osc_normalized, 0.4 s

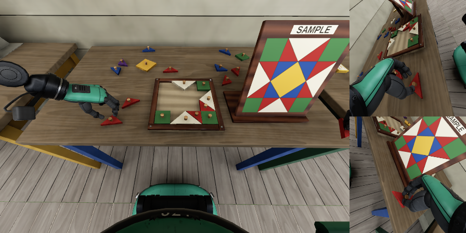R 342 -560 84, 0 -2 -100, 76 65 -1, 4, tips 15 36 124, 24 55 125, 6 56 125, -10 42 58, -21 41 53. L 412 245 54, 1 -1 -100, -42 91 -1, 28, tips 15 -25 124, 24 -69 125, 6 -68 126, -10 -41 66, -21 -39 59. Base. Head 0 44. Camera 170 0 404, 55 0 -83, 0 -100 0

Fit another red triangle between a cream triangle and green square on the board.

[-0.211, 0.707, 0.001, 0.014, 0.002, 0.449, 1.00, 0.000, 0.000, 0.000, 0.000, 0.000, 0.000, 0.000, 0.000, 0.000, 0.000, 0.000, 0.000, 0.000, 0.000, 0.000, -0.010, 0.012, -0.012, 0.000, 0.000, 0.000, 0.41, 0.000, 0.000, 0.000, 0.000, 0.000, 0.000, 0.000, 0.000, 0.000, 0.000, 0.000, 0.000, 0.000, 0.000, 0.000, 0.000, 0.000, 0.000, 0.000, 0.000]
